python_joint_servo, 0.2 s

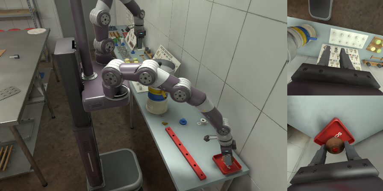R joints 32 81 20 34 0 25 0, 570 -509 860, 29 -18 -94, 53 85 0, 58. L joints 27 -3 19 116 0 46 -27, 325 320 1190, 0 0 -100, 0 100 0, 32. Torso joints 851. Base. Camera -42 -945 1688, 25 77 -58, 95 -30 1
right.servo_j([0.563, 1.409, 0.349, 0.592, 0.004, 0.436, -0.005])
right.gripper.move(0.058)
left.servo_j([0.465, -0.044, 0.338, 2.033, -0.001, 0.809, -0.468])
left.gripper.move(0.032)
torso.move(0.851)
base.move(0.000, 0.000, 0.000)

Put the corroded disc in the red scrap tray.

right.servo_j([0.562, 1.413, 0.347, 0.589, 0.004, 0.437, -0.004])
right.gripper.move(0.050)
